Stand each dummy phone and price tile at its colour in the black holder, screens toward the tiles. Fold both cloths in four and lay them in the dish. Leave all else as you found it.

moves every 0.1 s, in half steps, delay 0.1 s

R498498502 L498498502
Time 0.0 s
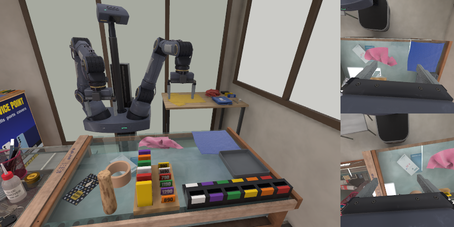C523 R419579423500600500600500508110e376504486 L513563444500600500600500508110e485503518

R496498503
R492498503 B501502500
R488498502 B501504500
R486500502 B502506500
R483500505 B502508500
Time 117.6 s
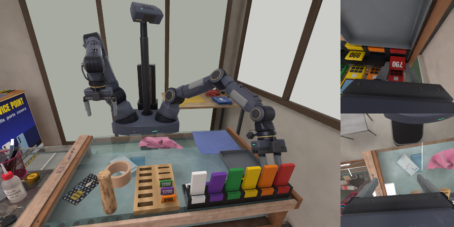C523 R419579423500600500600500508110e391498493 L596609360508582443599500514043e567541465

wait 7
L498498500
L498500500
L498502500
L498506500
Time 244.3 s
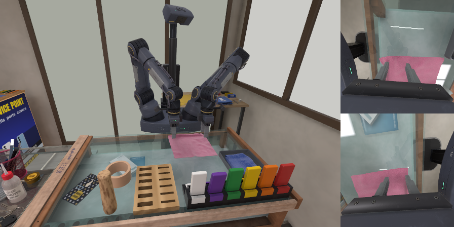C523 R505614435500600500489500599046e457506473 L548614439500600501511501401046e596515486

R517516456 L499516462
R510516468 L497518474498498500500
R507512482 L500512486
R501506494
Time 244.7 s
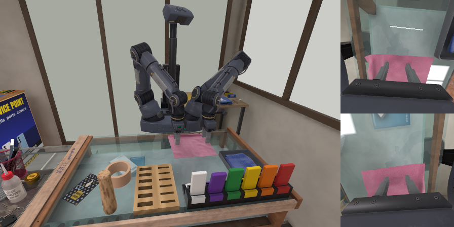C523 R509616425500600501487499599046e462511466 L548617430500600501513501401046e595519479

L498500500
hold
hold
R500500502500498500500
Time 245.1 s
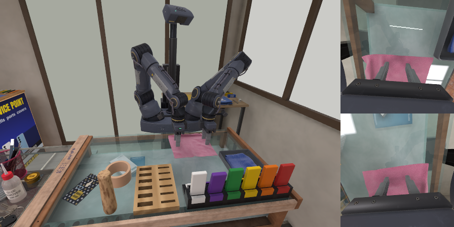C523 R509617424500600500487500599046e462511465 L548617429500600500513500401046e595520478

R501504504 L498504502
R499506504 L498506502
R497508507 L498508502
R499506504 L499506504
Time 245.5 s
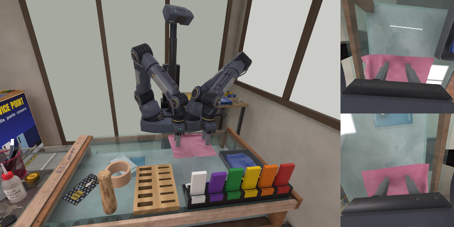C523 R510618424500600500486500599046e463512465 L548618429500600500513500401046e595520478

R498506502 L499506504
R498506502 L500506502
R498506502 L500506502
R498506502 L498506502
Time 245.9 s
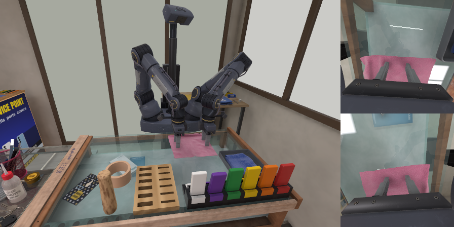C523 R510620425500600500487499599046e463512464 L548620429500600500513500401046e595521477

R498506502 L498506502
R498506502 L498506500
R498498502 L498498502
hold
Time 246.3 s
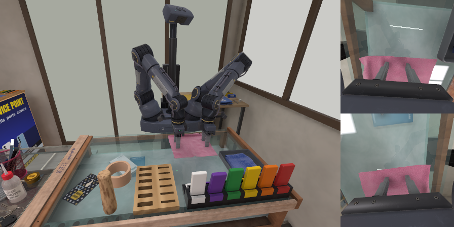C523 R510621425500600500487500599046e463512464 L548621429500600500513500401046e595521476

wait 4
L500500500
R500502500 L500502500
R500504500 L498504502
R498504502 L498504502
R498506502
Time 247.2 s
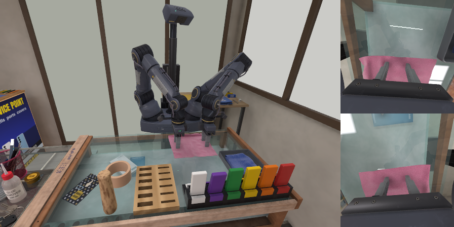C523 R510621424500600500486500599046e464512464 L548621429500600500513500401046e595521476

hold
R498504502500500500500 L500506502
hold
hold
R498504502500500500497 L500504502500500500497
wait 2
R498504502500500500508 L498504502500500500497
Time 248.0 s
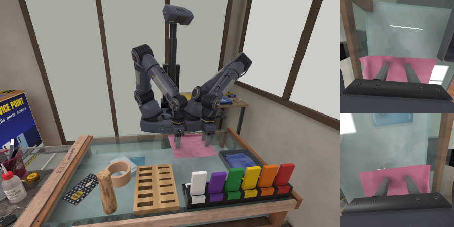C523 R510621424500600500486500599046e463512464 L548621429500600500513500401043e595521476

R498504502500500500497
L498504502500500500497
hold
R498504502500500500508 L500504502500500500497
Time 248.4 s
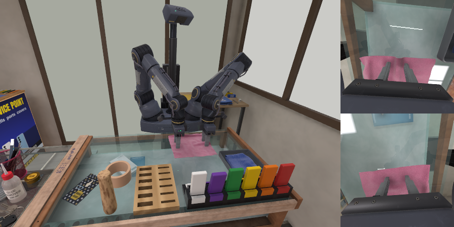C523 R510621424500600500486500599043e463512464 L548621429500600500513500401038e595521476

R498504502500500500497
L500504502500500500497
hold
R498504502500500500497 L498504502500500500497
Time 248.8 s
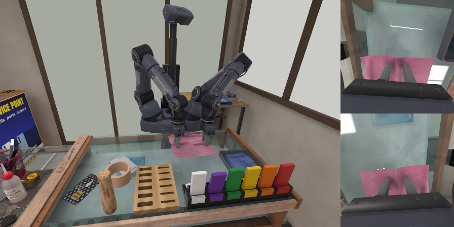C523 R510621424500600500486500599037e463512464 L548621429500600500513500401032e595521476

hold
R498504502500500500497 L500504502500500500497
hold
R496504503500500500497 L500504502500500500497
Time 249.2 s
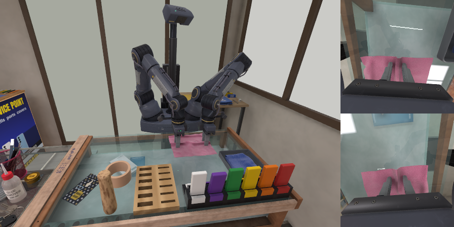C523 R510621424500600500486500599031e463512464 L548621429500600500513500401026e595521476

hold
R498504502500500500497 L498504502500500500497
hold
R498504502500500500497 L500504502500500500497
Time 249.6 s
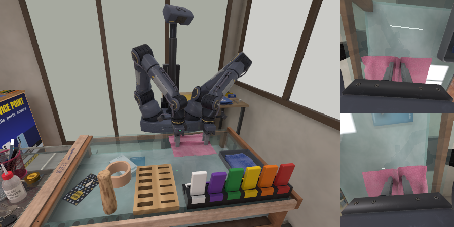C523 R510621424500600500486500599025e463512464 L548621429500600500513500401020e595521476

hold
R498504502500500500497 L500504502500500500497
hold
R498504502500500500497 L498504502500500500497
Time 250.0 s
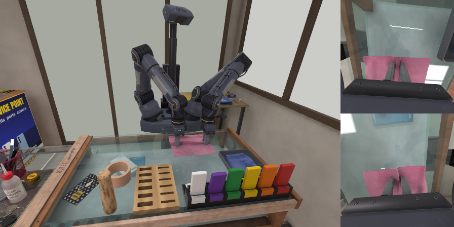C523 R510621425500600500486500599020e463512464 L548621429500600500513500401014e595521476

hold
R496504503500500500497 L500504502500500500497
hold
R498504502500500500497
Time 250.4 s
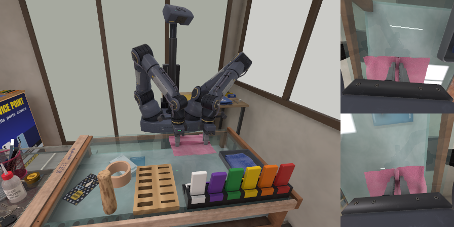C523 R510621425501600500486500599014e463512464 L548621429500600500513500401010e595521476

hold
R498504502500500502497
hold
hold
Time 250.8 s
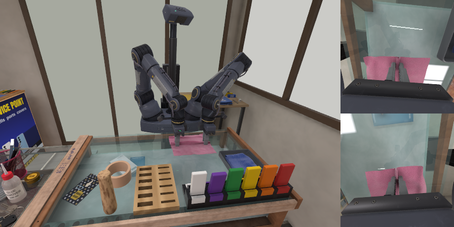C523 R510621425500600500487500599008e463512464 L548621429500600500513500401010e595521476

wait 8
R498504502500500500497 L500506502500500500497
hold
L500506502500498500506
L500506502500498500506
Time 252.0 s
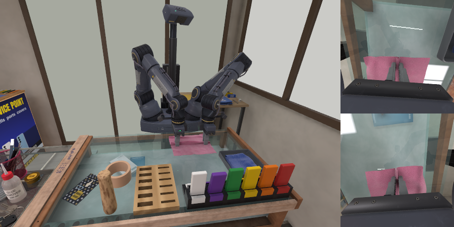C523 R510621425500600500486500599008e464512464 L548621429500600500513500401008e595521476

R498504502500500500497
hold
hold
R498504502500500500506
hold
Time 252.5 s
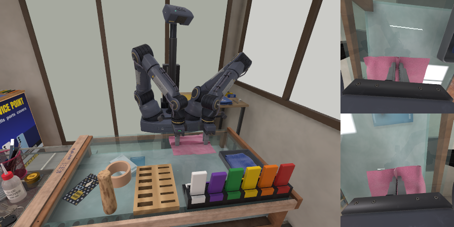C523 R510621425500600500486500599002e464512464 L548621429500600500514500401009e595521476

hold
R498498502 L500498502
R498488502 L498488502
R498472502 L498474502
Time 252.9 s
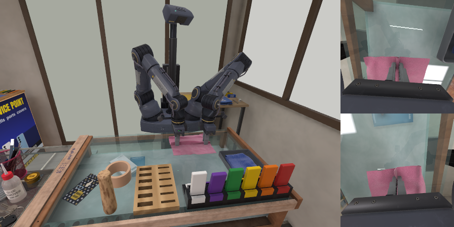C523 R510621425500600500486500599002e463512464 L548621429500600500514500401008e595521476

R498460502 L498460502
R498454502 L499454504
R499454504 L499454504
R499452506 L499452506
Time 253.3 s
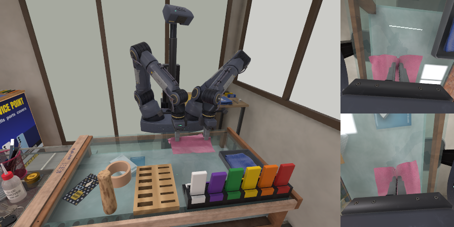C523 R510613425500600500486500599002e461510467 L548613429500600500514500401008e595518480

R498452511 L497452509
R498454513 L496454513
R497456515 L497456517
R496460521 L496460521
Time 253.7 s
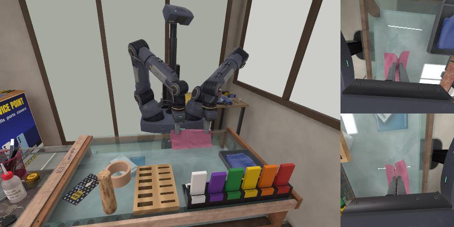C523 R509603426500600500486500599002e458507472 L548603431500600500514500401008e594514486

R495462527 L495462527
R493470532 L495468531
R494476534 L496476533
R495486531 L495486529
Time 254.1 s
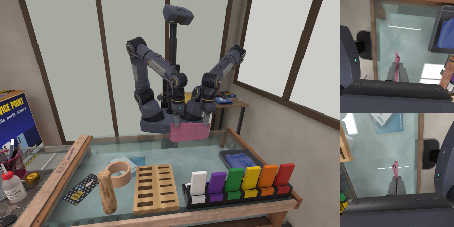C523 R508596432500600500486500599002e454504477 L547596437500600500514500401008e593510493

R496492523 L496492523
R498496513 L496496513502500500500
hold
hold
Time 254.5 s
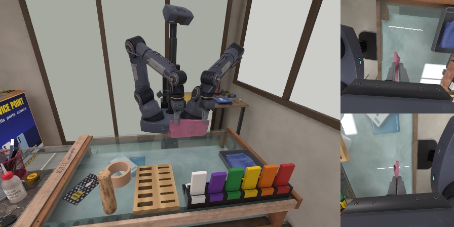C523 R508594436500600500486500599002e452503480 L546594440500600500514500401008e592508498

hold
hold
hold
hold
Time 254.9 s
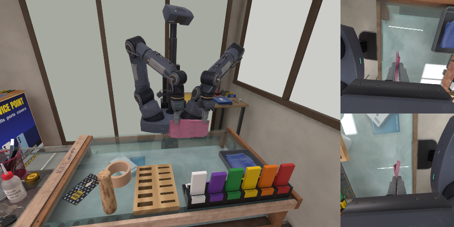C523 R508594436500600500486500599002e452503480 L546594440500600501514501401008e592508497

hold
hold
hold
hold
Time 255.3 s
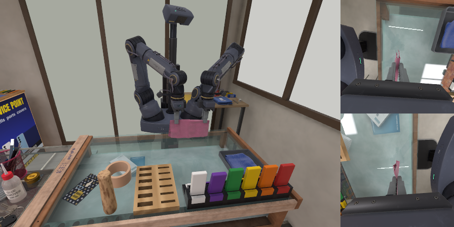C523 R508594436500600500486500599002e452503480 L546594440500600501514501401008e592508497

hold
hold
hold
hold
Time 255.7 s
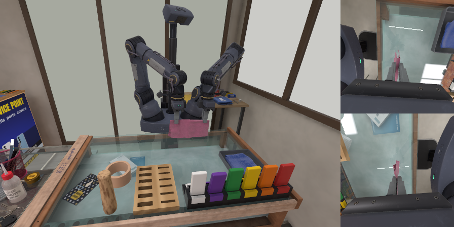C523 R508594436500600500486500599002e452503480 L546594440500600501514501401008e592508497

hold
hold
hold
hold
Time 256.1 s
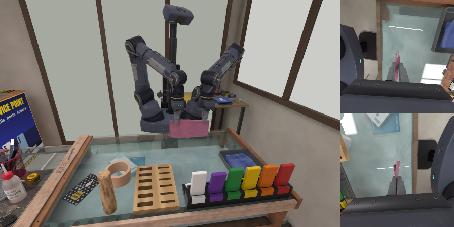C523 R508594436500600500486500599002e452503480 L546594440500600501514501401008e592508497

hold
hold
hold
hold
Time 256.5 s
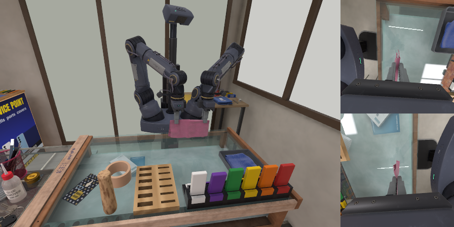C523 R508594436500600500486500599002e452503480 L546594440500600501514501401008e592508497

hold
hold
hold
R501498492500498500500 L502498498500498500500
R502496479500494500500 L503496491500494500500
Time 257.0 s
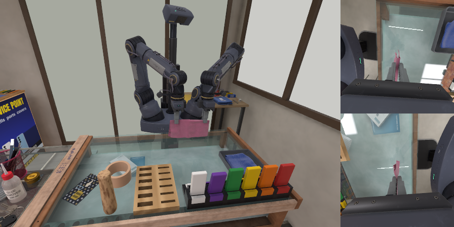C523 R508594436500600500486500599002e452503480 L546594440500600501514501401008e592508497

R506496464500490500500 L505496483500490500500
R509496458500488500500 L506496477498486500500
R510498454500486500500 L505496473498486500500
R510498454500484498500 L503496471500486500500
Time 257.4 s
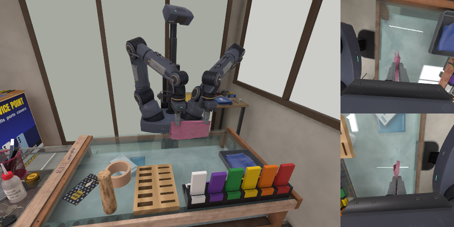C523 R509594429500600500480500598002e455505476 L547594437500600501520501402008e592509495

R510498454500484498500 L503498473500484500500
R510496454498484500500 L505498473500484498500
R510498455498486500500 L505498473500486498500
R512498453500484500500 L503498473500484500500
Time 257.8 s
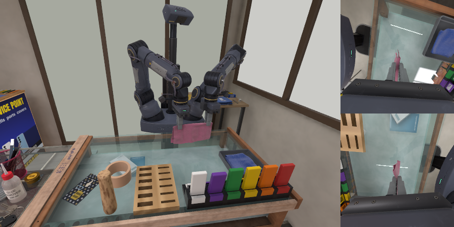C523 R512593418500600500469500595002e458508469 L548593430500600501531501405008e592511491

R511500449500482500500 L501498471498482500500e504514475
R511500447498482500500 L501498471498482500500
R513500447498480498500 L501500471498480500500
R513500449498480498500 L501502471498480498500
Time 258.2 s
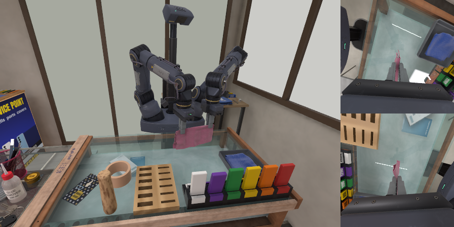C523 R514593407500600500458500591002e462514462 L549593424500600500543500409008e592513486

R511502449498482498500 L499502470498482498500
R512504453496484499500 L501502471498484498500
R512506463495490497500 L504506475495490497500
R511508472493494495500 L506508479493494495500
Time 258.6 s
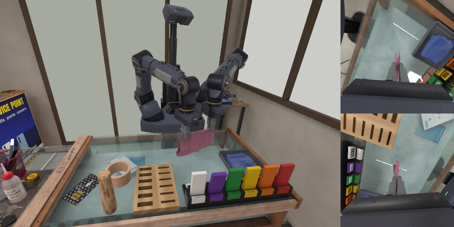C523 R517594397501600499446501584002e466520455 L549594417501600499554499416008e591515481

R504516487488498492500 L502516489488498492500
R498524502484498489500 L496524503484500491500
R487526519484500489500 L485526521484500489500
R479522530486500488500 L479524532486500490500
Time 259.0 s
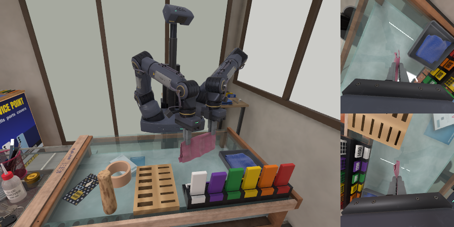C523 R518598393506599491444510582002e464520455 L550598415506599492556490418008e590515481

R474520537486500490500 L476520537486500490500
R472520537488500492500 L474518535486500492500
R474522537488500492500 L474520535488500492500
R476522535488500492500 L476524535488500492500
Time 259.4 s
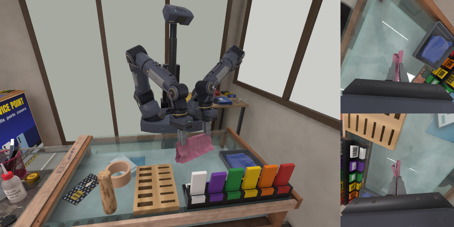C523 R514603399513597481445523580002e456513462 L546602421512597481555477420008e587511484

R477522532486500492500 L478524534488500490500
R477524532488500490500 L477524532488500492500
R477526532488500490500 L477524532488500492500
R477526532488500492500 L479526530488500492500
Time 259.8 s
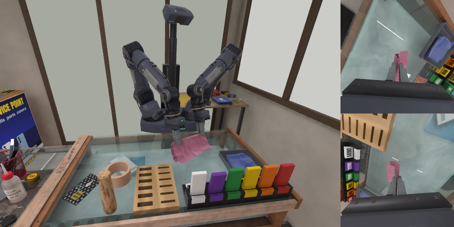C523 R509608406519594473447533578002e451509468 L541608428519594473553467422008e582510484

R479526532486500492500 L479526532488500490500
R479524532488500492500 L477524532488500492500
R478522534488500492500 L478524534486500492500
R476522537488500492500 L476522537488500492500
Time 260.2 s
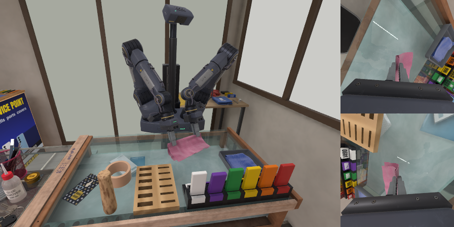C523 R505613413525590464449543574002e450506473 L537613434524590465551457425008e576509480

R476516537491500494500 L474516537493500493500
R474512539 L474512537e472508479
R477508532 L479508532
R484504525 L484504525
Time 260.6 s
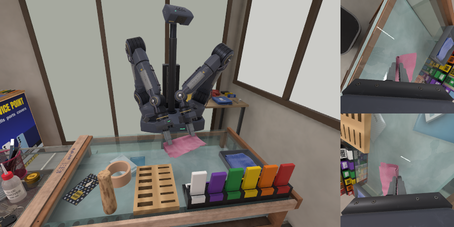C523 R500617420529586459451550571002e453503479 L531617442528587459549450428008e568510476

R491502516 L491502516
hold
hold
hold
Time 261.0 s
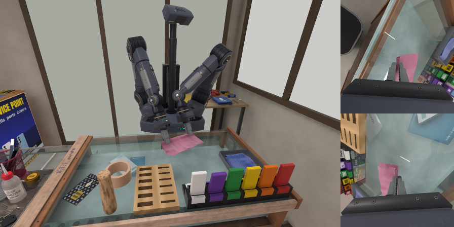C523 R497618423528587459451550572002e453502482 L529618445528587460549451428008e566511475

hold
R500498502500500500518 L500498502498500500512
hold
hold
hold
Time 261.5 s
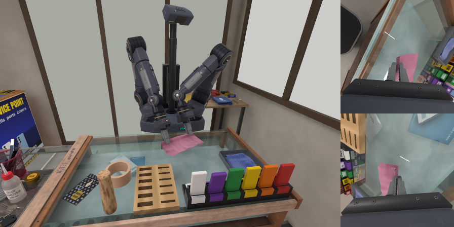C523 R497618423528587459451550572002e453502482 L529618445528587459549450429008e566510475

hold
hold
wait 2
R498496502 L498496502
R494482509 L494482511
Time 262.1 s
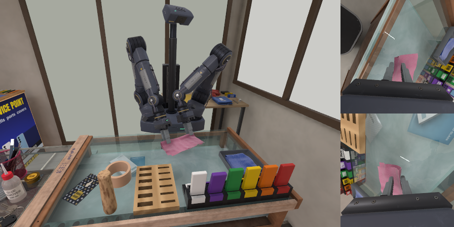C523 R497618423528587459451550572020e453502482 L529618445528587459549450428020e566510475

R487466519 L487466519500502500500
R486452523504504501500 L487454517503506504500
R488450522511508502500 L491450508506512509500
R493462518514510501500 L498460500508516513500
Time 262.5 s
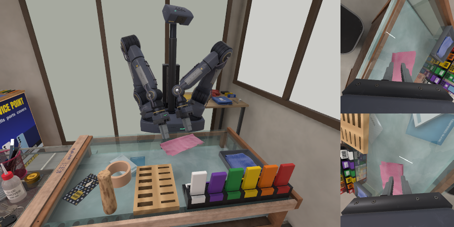C523 R495610427527588460452548574020e444501487 L527611448525588459548452426020e568508480

R497478515516510501500 L501478496508518513500
R499490508511508502500 L503490495506512509500
L502496498
hold
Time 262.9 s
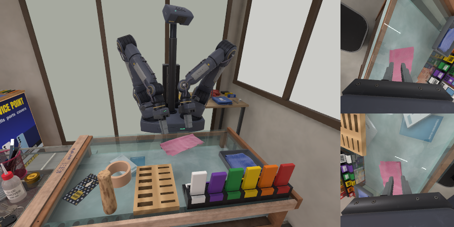C523 R494606429524591467457541580020e439501490 L527606447515591462543459420020e577505490

hold
R503496504504504499524 L501498496502506502524
R505494507508510499500 L502496489505514505500
R508494509510518498500 L502494479506522511500
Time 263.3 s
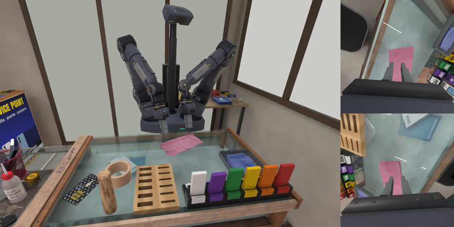C523 R495606429523592468459539582020e439501490 L527606446513592463541461418020e578505490

R510494510514522498500 L503494473506528513500
R512494510514526498500 L505494471508532513500
R514494508513526496500 L503494471508532511500
R514494508513528496500 L499494472508534511500
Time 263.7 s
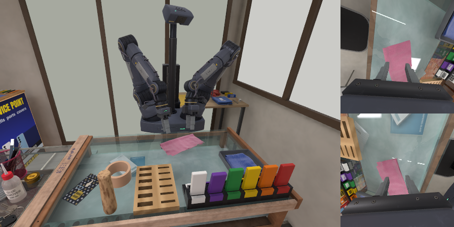C523 R497605431520594473474532591044e440501489 L528605440497594467527469409044e584506493

R514496508513528494500 L497496472508532511500
R514498508513528494500 L497496474510532510500
R513498506511528494500 L498498476510532508500
R515498505509530492500 L496498476509534506500e534534463
